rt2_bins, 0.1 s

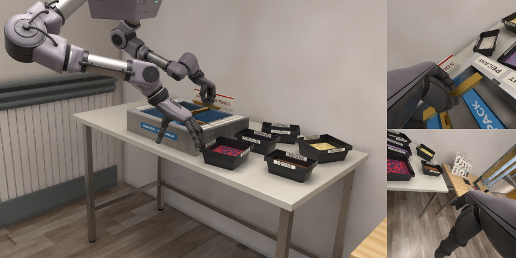R 269 -280 1014, 0 0 -100, 97 25 0, 96, tips 15 -12 123, 26 105 124, 5 106 125, -16 106 122, -40 102 103. L 221 418 954, 7 -5 -100, -59 -80 0, 14, tips 16 -31 124, 22 -61 126, 5 -60 125, -12 -59 122, -30 -55 109. Base. Camera 560 -1374 1427, -21 93 -31, 97 23 4

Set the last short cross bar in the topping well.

0 128 128 128 128 128 128 0 128 128 128 128 128 128 128 128 128 128 128 128 128 128 128 132 122 122 128 128 129 255 128 128 128 128 128 128 128 128 128 128 128 128 128 128 128 128 128 128
